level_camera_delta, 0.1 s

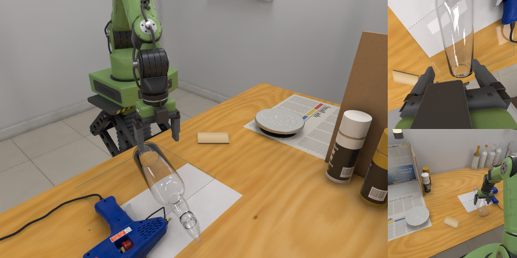R -100 427 660, 0 100 0, -87 0 -48, 94. Camera 543, 0 51 86, 100 0 0

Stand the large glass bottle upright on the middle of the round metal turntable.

R489509476500503500500
